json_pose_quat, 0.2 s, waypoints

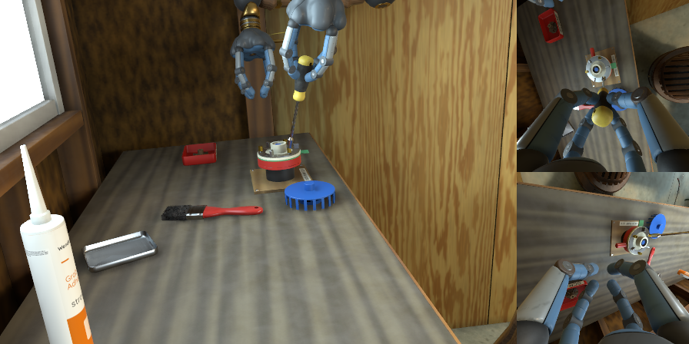R 632 -531 1145, 5 42 -90, 76 57 31, 30, tips 0 -25 179, 24 0 179, 0 25 179, -25 0 179. L 570 -228 1228, 20 -25 -95, -90 -42 -8, 26, tips 0 23 177, 22 0 177, 0 -23 178, -21 0 177. Base. Camera 863 868 1383, -14 -94 -32, -98 18 -9
{"right": {"position": [0.632, -0.531, 1.145], "rotation": [0.069, -0.417, -0.882, -0.207], "gripper": 0.030, "thumb": [0.000, -0.025, 0.179], "index": [0.024, 0.000, 0.179], "middle": [0.000, 0.025, 0.179], "ring": [-0.025, 0.000, 0.179]}, "left": {"position": [0.570, -0.228, 1.228], "rotation": [0.052, 0.829, -0.536, 0.153], "gripper": 0.026, "thumb": [0.000, 0.023, 0.177], "index": [0.022, 0.000, 0.177], "middle": [0.000, -0.023, 0.178], "ring": [-0.021, 0.000, 0.177]}, "base": [0.000, 0.000, 0.000]}

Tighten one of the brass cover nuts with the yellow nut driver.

{"right": {"gripper": 0.029, "thumb": [0.000, -0.024, 0.179], "middle": [0.000, 0.024, 0.179], "ring": [-0.024, 0.000, 0.179]}, "left": {"position": [0.573, -0.233, 1.229], "rotation": [0.046, 0.804, -0.573, 0.153], "gripper": 0.011, "thumb": [0.002, 0.003, 0.165], "index": [-0.003, -0.003, 0.163], "middle": [0.001, 0.009, 0.157], "ring": [0.002, 0.001, 0.163]}}
